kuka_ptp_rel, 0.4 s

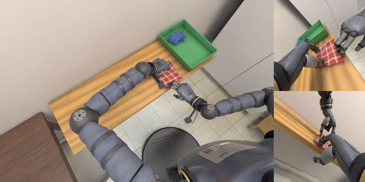R joints 34 41 -86 130 -31 -69 81, 424 -39 2, 51 18 -84, 79 28 54, 50, tips 15 14 125, 23 79 125, 6 79 125, -10 40 66, -21 39 60. L joints 77 34 -94 96 85 -35 -9, 532 -6 44, 6 -15 -99, -34 92 -16, 40, tips 21 -37 125, 21 -91 125, 4 -93 125, -10 -40 66, -21 -39 59. Torso joints 638. Base. Camera 228 238 751, 33 -10 -94, -32 -95 -1

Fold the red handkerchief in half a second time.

R: PTP_REL {A1 -0.94, A2 -0.23, A3 -0.27, A4 -1.19, A5 -1.54, A6 0.74, A7 0.81}
R: GRIP(50.0)
L: PTP_REL {A1 -4.45, A2 3.66, A3 0.61, A4 3.33, A5 -1.82, A6 6.96, A7 -1.81}
L: GRIP(40.1)
